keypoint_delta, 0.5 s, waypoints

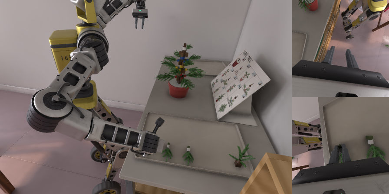R 20 568 492, 4 75 66, 96 16 -23, 11. L -46 266 1332, -6 87 -50, -99 -1 12, 36. Base. Camera 1376, 1 56 83, 100 -1 0

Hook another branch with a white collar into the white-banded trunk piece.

R500495500511502497490498502 L500500500500500500500500500 B500500500
